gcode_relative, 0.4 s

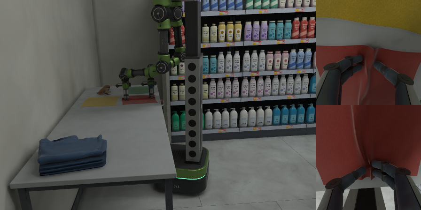R 234 52 815, 0 0 -100, 30 -95 0, 12, tips 0 -13 140, 12 16 143, -12 16 143. L 435 116 816, 0 0 -100, 31 -95 0, 25, tips 0 21 143, 12 -22 145, -12 -21 145. Base. Camera -415 2246 1452, 25 -92 -30, -97 -25 -4

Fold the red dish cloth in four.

T1 G91 G1 X0.6 Y0.3 Z-2.6 A0.0 B0.0 C0.0 S12.5
T1 M100 (thumb) 0.0 -6.5 4.3
T1 M100 (index) 0.0 2.9 3.0
T1 M100 (middle) 0.0 3.0 3.0
T2 G91 G1 X-0.4 Y-0.4 Z-1.4 A0.0 B0.0 C0.0 S16.2
T2 M100 (thumb) 0.0 0.1 0.8
T2 M100 (index) 0.0 1.1 0.8
T2 M100 (middle) 0.0 0.9 0.4
